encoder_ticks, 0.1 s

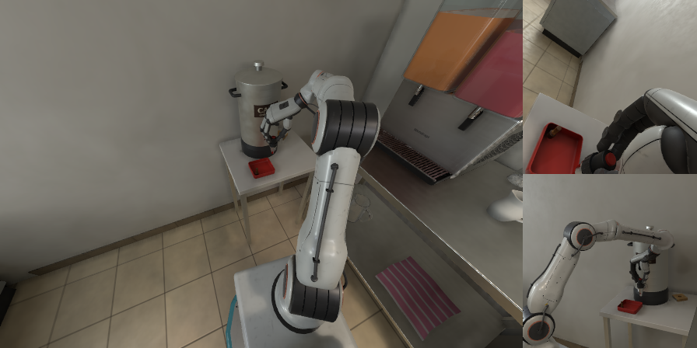R joints 26 28 77 14 97 -145, 659 -116 190, 17 6 -98, 21 97 10, 21, tips 21 45 176, 34 87 178, 8 88 178, -14 58 86, -30 57 77. Torso joints 407. Base. Camera 18 133 692, 64 -19 -74, -28 -96 0
2343,2371,2925,2209,3156,394,21,21,45,176,34,87,178,8,88,178,-14,58,86,-30,57,77,407,0,0,2048

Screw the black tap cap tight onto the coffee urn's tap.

2342,2265,3079,2342,2916,602,6,23,62,171,32,79,175,9,78,174,-14,59,82,-30,58,74,406,0,0,2048
